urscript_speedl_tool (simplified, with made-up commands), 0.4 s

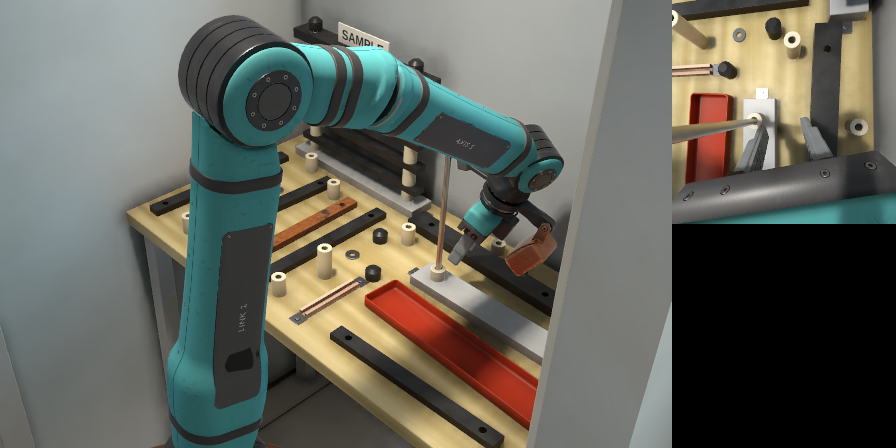R 221 884 1190, -34 92 19, 57 4 82, 45. Camera 945, 0 57 82, 100 0 0

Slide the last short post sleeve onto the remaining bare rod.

speedl(in_tool([0.000, 0.065, -0.020, -0.32, 0.10, 0.64]), a=5)
rq_move(150)
